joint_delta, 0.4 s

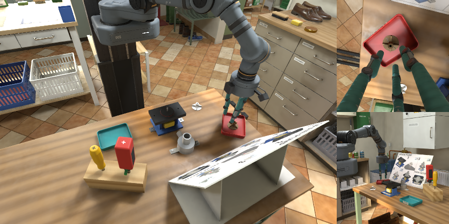R joints -42 16 72 57 -15 59 134, 614 318 65, 0 1 -100, 83 -56 -1, 45. Torso joints 851. Base. Camera 1006 -186 637, -64 32 -70, 43 90 2

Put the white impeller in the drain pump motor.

R375668349846566274426501
